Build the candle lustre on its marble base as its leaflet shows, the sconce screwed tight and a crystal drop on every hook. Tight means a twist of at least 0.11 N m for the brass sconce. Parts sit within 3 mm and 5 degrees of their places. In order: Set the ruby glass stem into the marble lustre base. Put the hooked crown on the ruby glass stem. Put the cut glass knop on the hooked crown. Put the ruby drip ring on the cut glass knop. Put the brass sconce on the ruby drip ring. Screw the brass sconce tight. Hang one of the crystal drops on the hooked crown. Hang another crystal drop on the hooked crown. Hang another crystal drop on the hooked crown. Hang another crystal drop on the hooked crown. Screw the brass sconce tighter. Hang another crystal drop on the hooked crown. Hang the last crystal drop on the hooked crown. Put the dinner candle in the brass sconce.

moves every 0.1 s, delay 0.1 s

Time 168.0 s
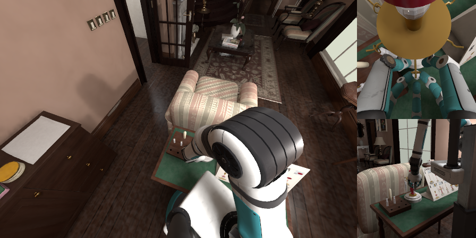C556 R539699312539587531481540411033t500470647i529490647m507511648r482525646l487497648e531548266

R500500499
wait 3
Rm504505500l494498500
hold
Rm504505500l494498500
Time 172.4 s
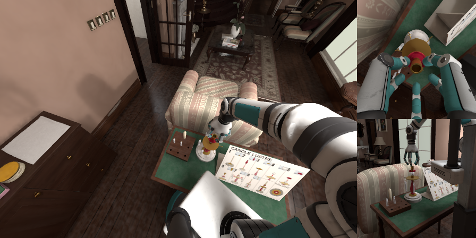C556 R555658326500600500445500417051t500466647i532489647m520527646r480527647l468490647e556534245

R500519499m497497500l506502499
R500513500t500506500i494502500m498497501r503496500l505502500
R500507498t500506500i494502500m498496500r503496500l504501500
Rt500506500i494502500m497496500r503496500l504501500
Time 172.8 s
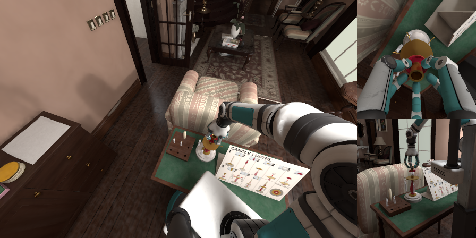C556 R555665326500600500445500417041t500472647i526492647m517524647r483523647l474492646e556535249

Rt500506500i494502500m497495500r503496500l505501500
R500499499t500506500i494502499m497496500r503496500l504501500
Rt500504500i494502499m497496500r503496500l505502500
Rt500500499i498500499m497496500r503496500l505502500
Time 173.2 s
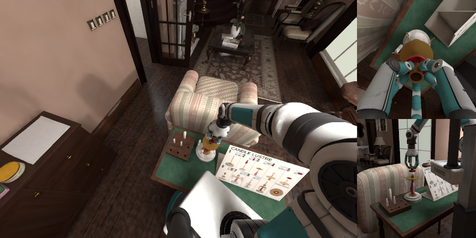C556 R555666326500600500445500417029t500479647i519494647m514519647r486519647l479493647e556535249

Rm497496500r503496500l501500500
Rt500507497i492502496m496494497r504495497l507502496
Rt500518491i478507487m488484488r512484488l520507487
Rt500526485i467511476m481475478r518475478l531511477
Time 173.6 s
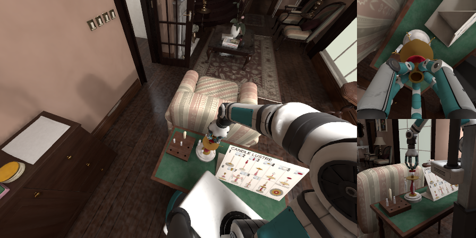C556 R555666326500600500445500417023t500480647i519494647m512516647r489515647l481493647e556535249

Rt500527482i465511472m479472474r520473474l533512474
R500494498t500526483
R500490498500501500500i465510473l532511475
R500486498r519473475
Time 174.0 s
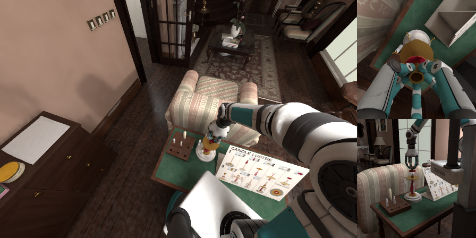C556 R555666326500600500445500417021t500482646i517495646m512515646r490515646l483494646e556535249

R500483498501502500500
R500482500501508500500
R500483500501515500500
R500477500501518500500
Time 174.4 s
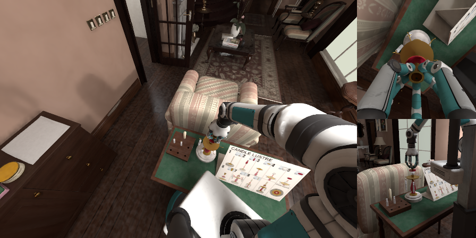C556 R555664325500600500437500422021t500482646i517495647m512516646r489515646l483493646e556535247

R500479500500519500500
R500484500500519500500
R500490499500519500500
R500490499501519500500
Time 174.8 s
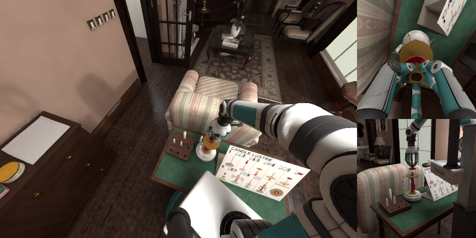C556 R555661325500600500418500443021t500482646i517495647m511516646r489515646l483493646e556534245

R500489499501519500500
R500489498500519500500
R500489498500519500500
R500490499500519500500
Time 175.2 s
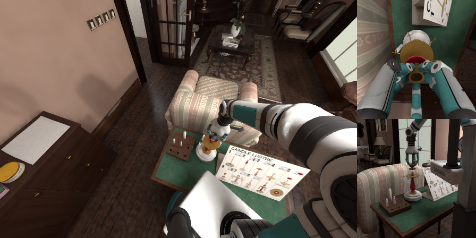C556 R555661325500600500405500469021t500482646i517496647m511516646r489515646l483493646e556534245

R500490499501519500500
R500489499501519500500
R500489498500519500500
R500489498500519500500
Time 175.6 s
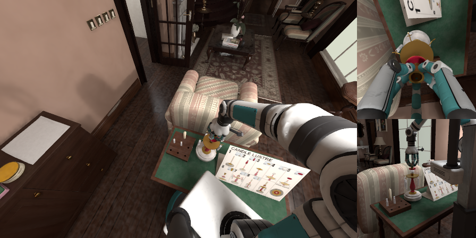C556 R555661325501600500400501498021t500482646i517496647m511516646r489515646l483493646e556534245

R500490498501519500500
R500490498501519500500
R500490498500519501500
R500490499500519501500
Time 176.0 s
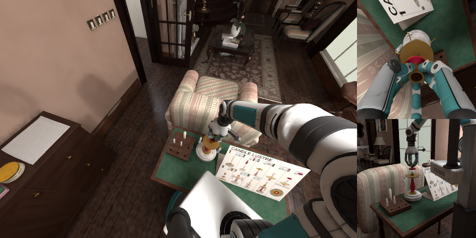C556 R555661325501600500404500527021t500482646i517496647m511516646r489515646l483493646e556534245

R500489499500519500500
R500489499500519500500
R500489498501519500500
R500490498501519500500
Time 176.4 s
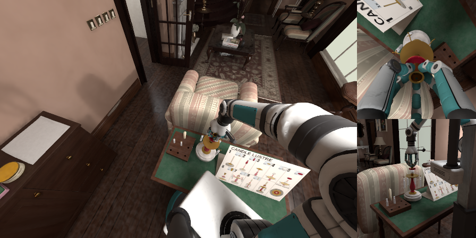C556 R555661325500600499415500553021t500482646i517496647m511516646r489515646l483493646e556534245

R500490498500518500500
R500490499500519500500
R500490499500519500500
R500490498500519500500
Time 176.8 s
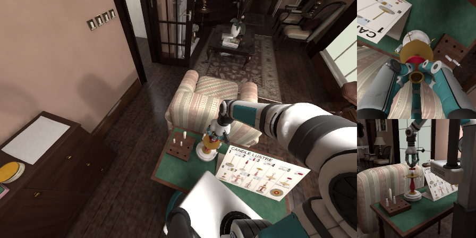C556 R555661325500600500434500575021t500482646i517496647m511516646r489515646l483493646e556534245

R500490498501519500500
R500490498501519500500
R500490499500519500500
R500490499500519500500
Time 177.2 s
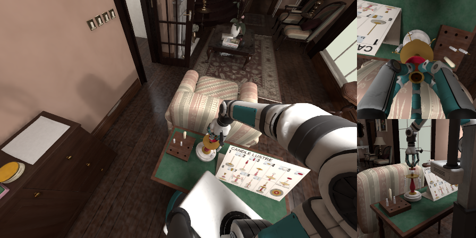C556 R555662325500600500458500591021t500482646i517496647m511516646r489515646l483493646e556534245

R500491498501518500500
R500493498501512500500
R500495498500506500500
R500496498
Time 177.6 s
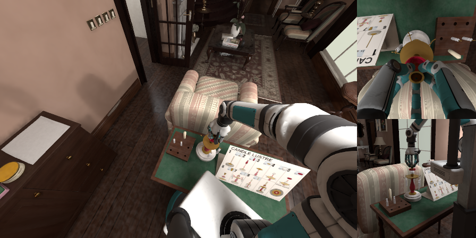C556 R555663325500600500479500598021t500482646i517496647m511516646r489515646l483493646e556534246

R500497498
R500496498
R500495499
R501493499
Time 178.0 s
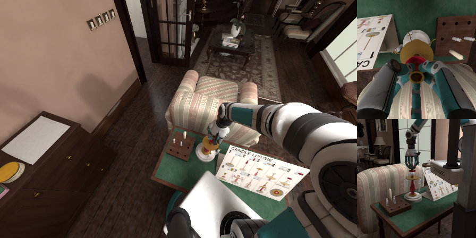C556 R555666325500600500480500598021t500482646i517496647m511516646r489515646l483493646e556535248

hold
hold
hold
R500493498t500496497i503499499m503505499r497504499l496499499
Rt500491498i506498500m504505500r496505500l494498500
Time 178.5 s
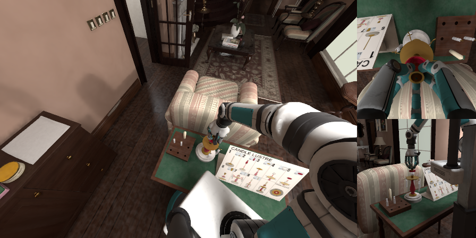C556 R555666326500600500480500598021t500482646i517496647m511516646r489515646l483493646e556535249

Rt500491498i506498500m504505500r496505500l494498500
Rt500491497i506498499m505506500r496505499l494499499
R500511497t500492501i506498499m502502500r495507500l495499500
Rt500496503i506497500m500500501r497506501l497500501
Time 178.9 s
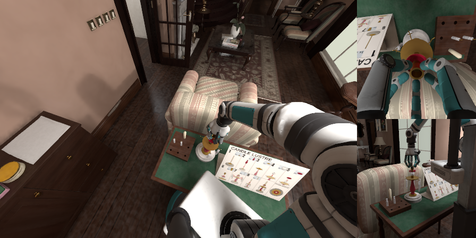C556 R555664326500600500480500598036t500472643i524494646m515521646r485519645l477491645e556535248

Rt500500504m499499501r498504502
Rt500502502i502499501l500501501
R501499498
Rl501501500
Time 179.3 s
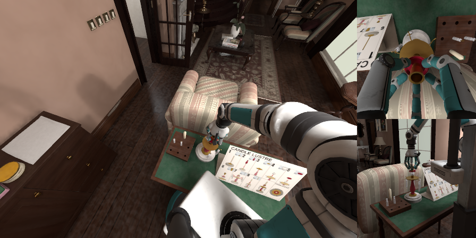C556 R555667326500600500480500598043t500469647i529491646m516521647r482525646l474491646e556536250

hold
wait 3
R500498498
hold
hold
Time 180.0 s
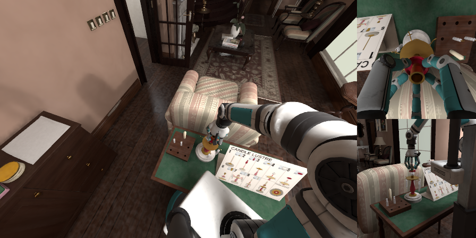C556 R555666326500600500480500598042t500469647i530491647m515521647r482525647l475492646e556536250

R500499498
hold
R500497499
R500486499
R500476498500499499500
R497475497500494498500
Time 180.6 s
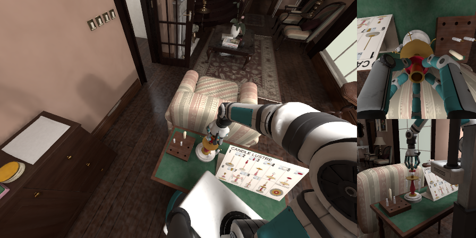C556 R555664326500600500480500598042t500469647i530491647m515521647r482525647l475492646e556535248

R494480497500487496500
R493489498500484495500
R492496498500483495500
R492499497499482495500
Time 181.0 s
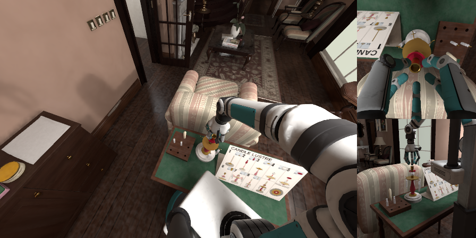C556 R553656325505600500465501594042t500469647i530491647m515521647r482525647l475492646e555533243

R492499497499482495500
R492500498500482495500
R493501499500482494500
R493501499499483494500
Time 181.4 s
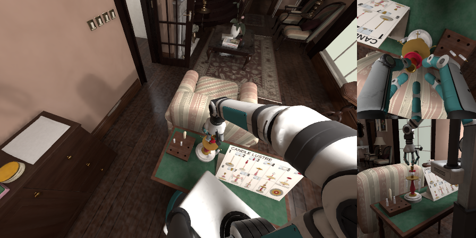C556 R549656325513599502441506581042t500469647i530491647m515521647r482525647l475492646e553533242

R493501500499483494500
R493501500499482494500
R493501500499482494500
R492501501499483494500
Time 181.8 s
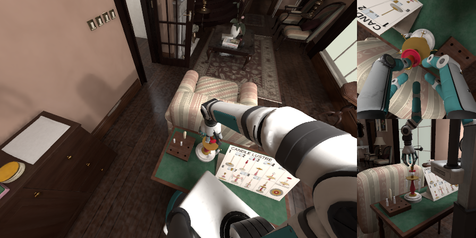C556 R546657325521598505423513562042t500469647i530491647m515521647r482525647l475492646e551534243

R492502501499483494500
R492503501498483494500
R493503502498483494500
R493503503499483494500
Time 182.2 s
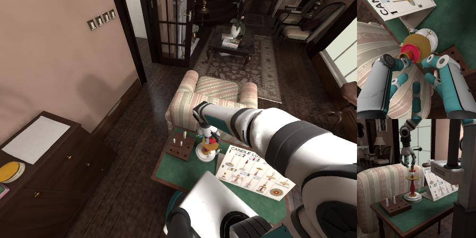C556 R543658326528595509411522540042t500469647i530491647m515521647r482525647l475492646e549534244

R492503502499483494500
R491504502498483493500
R491504503498483493500
R491504504498483493500
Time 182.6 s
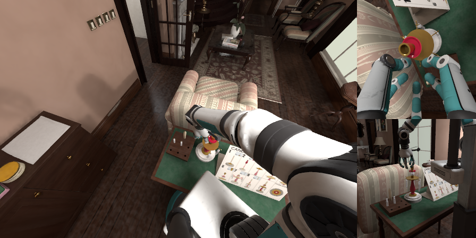C556 R539660328534593515407532515042t500469647i530491647m515521647r482525647l475492646e546535246

R491505504498483493500
R491506504498483493500
R491506504498483493500
R490506504498483492500
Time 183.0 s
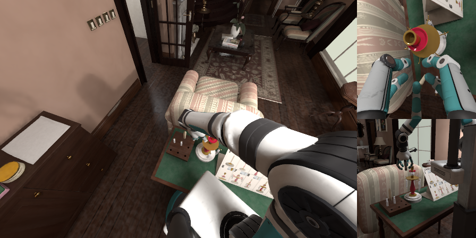C556 R536662330540589522410542489042t500469647i530491647m515521647r482525647l475492646e543536249

R489506504498483492500
R489507505498483493500
R489508505498484493500
R488509505499484492500
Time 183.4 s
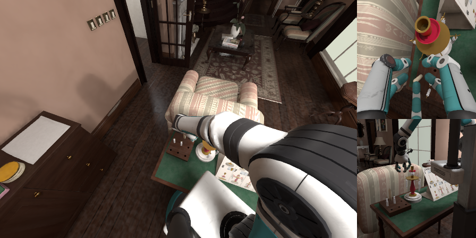C556 R531665333543585529421552466042t500469647i530491647m515521647r482525647l475492646e539538252

R487510505499483492500
R487510505498483492500
R487511505498483492500
R486512505498483492500
